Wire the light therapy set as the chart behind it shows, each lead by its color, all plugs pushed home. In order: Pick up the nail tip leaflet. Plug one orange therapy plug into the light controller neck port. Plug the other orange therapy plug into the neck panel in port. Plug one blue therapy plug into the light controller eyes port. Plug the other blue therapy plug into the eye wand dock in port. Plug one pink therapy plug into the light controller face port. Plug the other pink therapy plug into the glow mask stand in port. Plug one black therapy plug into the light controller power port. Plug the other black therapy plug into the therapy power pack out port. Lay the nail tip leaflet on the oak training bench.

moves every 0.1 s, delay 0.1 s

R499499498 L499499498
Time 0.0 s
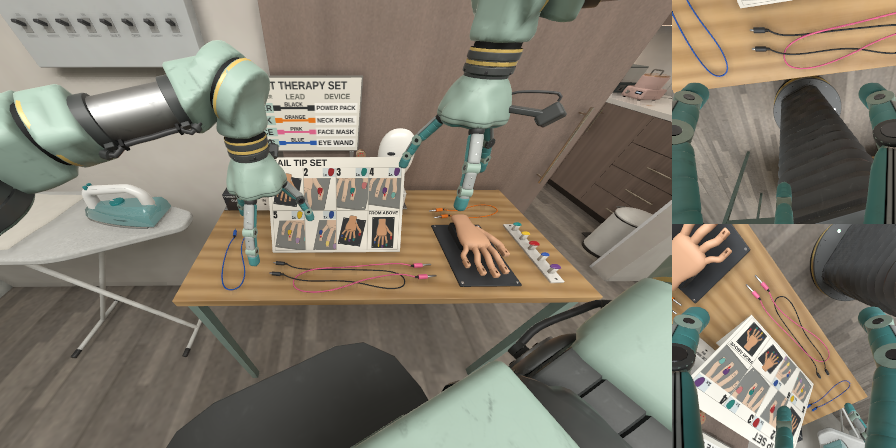C543 R553550336500600500408500460142t500418647i571541647m429541647e607492290 L471575328500600500592500539142t500582647i571459647m429459647e415526287 E477542

R499496498 L499496498
R499489498e498491502 L499489498e501491501
R500479498e498481502 L500479499e502482501
R500470498e498472502 L500470498e502473501
R500465498e497469501 L500466498e502469500
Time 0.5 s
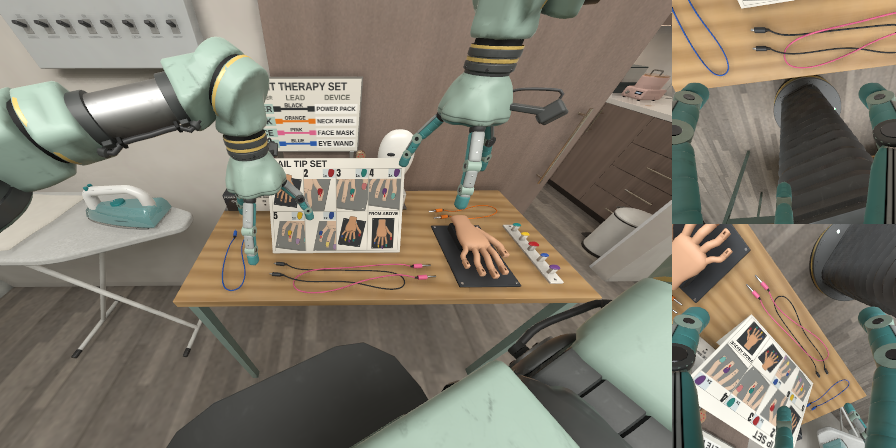C543 R553550336500600500408500460142t500418647i571541647m429541647e607492289 L471574328500600499592500539142t500582647i571459647m429459647e415525287 E477542

R499468498e497471502 L499469498e501471500
R499471499e497473503 L499471499e501473500
R499477499e499476504 L499477499e500478502
R500484499e500481505 L499484499e500484502
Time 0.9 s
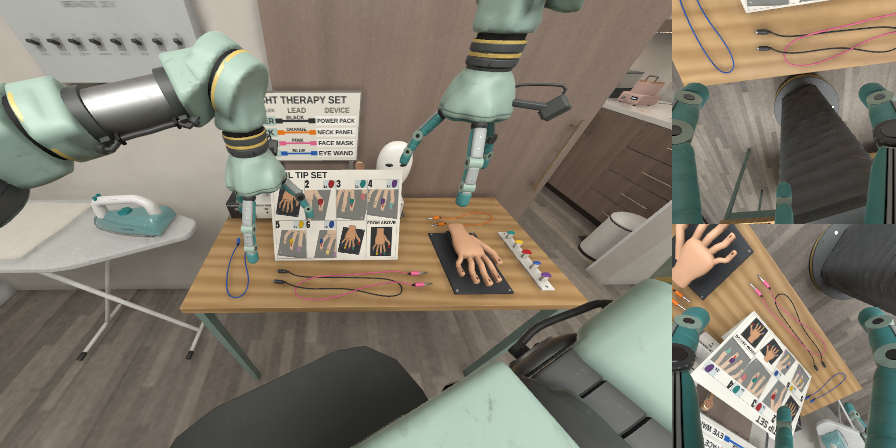C543 R553548336500600500408500460142t500418647i571541647m429541647e607491289 L471573328500600500592500539142t500582647i571459647m429459647e415524287 E477542

L500493498
R500498498
hold
hold
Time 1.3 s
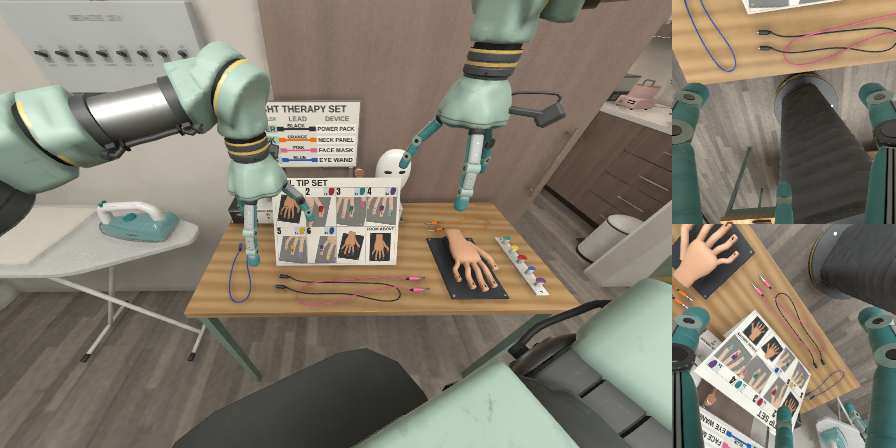C543 R553551336500600500408500460142t500418647i571541647m429541647e607492290 L471575328500600499592500539142t500582647i571459647m429459647e415526288 E477542

hold
L499498498
hold
R499498498
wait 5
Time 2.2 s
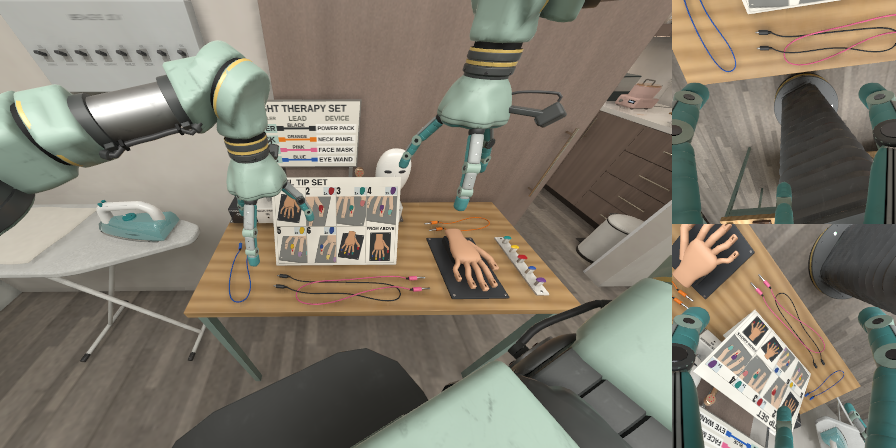C543 R553550336500600500408500460142t500418647i571541647m429541647e607492290 L471575328500600500592500539142t500582647i571459647m429459647e415526287 E477542

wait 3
R499499498500499501500
R497500497500499503500
R495501497500498505500e503503500
R494501496500497508500e504503499
R492502496499495510500e505503498
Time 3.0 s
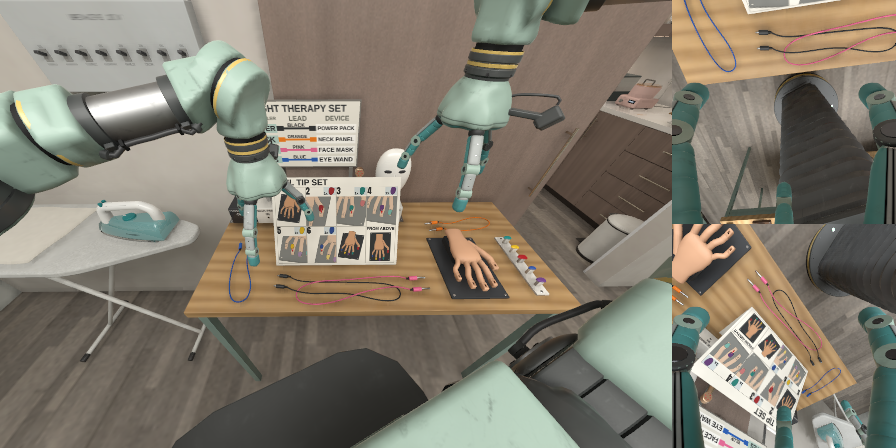C543 R552551336496600500409496459142t500418647i571541647m429541647e608493290 L471575328500600500592500539142t500582647i571459647m429459647e415526287 E477542

R490502495499495513500e508506498
R487502495499494515500e510508498
R484501496500494518500e512511497
R482499496501494520500e513512496
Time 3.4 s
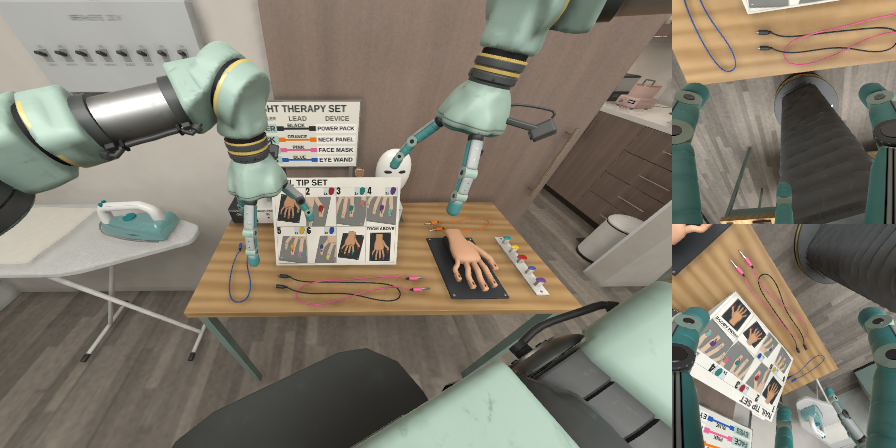C543 R548552335481598498413482453142t500418647i571541647m429541647e611495288 L471575328500600500592500539142t500582647i571459647m429459647e415526287 E477542

R480497497502495523500e514514495
R478495497502496525500e516515495
R476492498503496527500e517518496
R475488501504498530500e517520496
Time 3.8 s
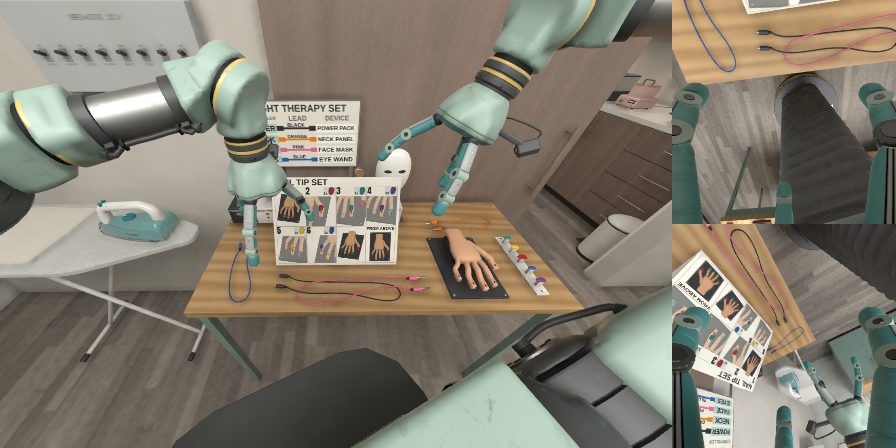C543 R541551334456590498424461448142t500418647i571541647m429541647e616499286 L471575328500600500592500539142t500582647i571459647m429459647e415526287 E477542

R475484504505500532500e518522496
R476480508505502533500e518523496
R479475512506505534500e518525497
R483472516506508534500e517527498
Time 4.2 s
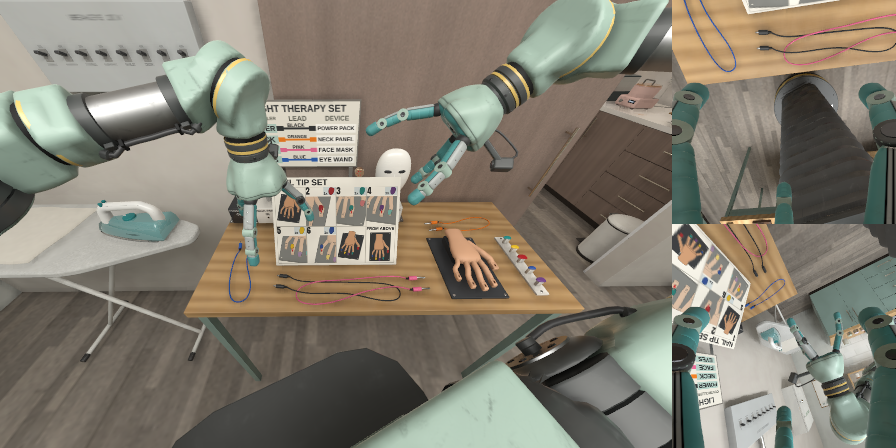C543 R532546336426567502443439445142t500418647i571541647m429541647e622506283 L471575328500600500592500539142t500582647i571459647m429459647e414526287 E477542

R488471521506512534500e517530499
R493471526505515533500e516532501
R500474532504519532500e515533502
R506479536502522529500e514534503
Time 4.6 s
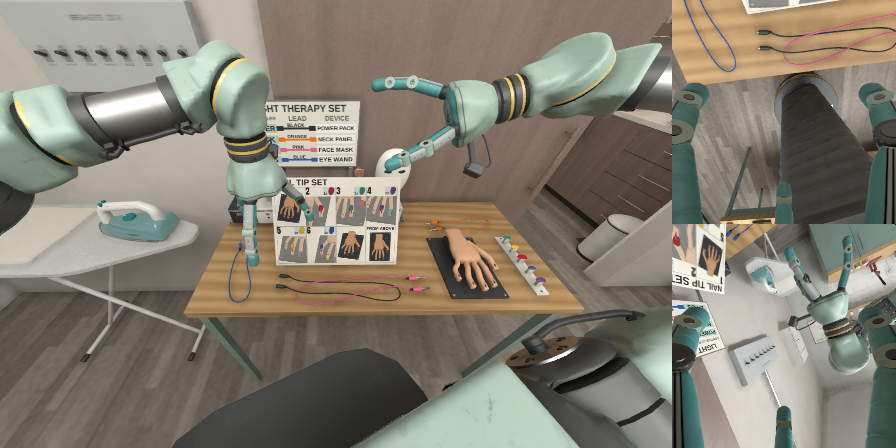C543 R527535345407533517463424447142t500418647i571541647m429541647e628515282 L471575328500600500592500539142t500582647i571459647m429459647e414526287 E477542

R513486540499524527500e512534504
R517495542496526523500e510536507
R521507543492527519500e508538509
R523520542489528515500e506537510
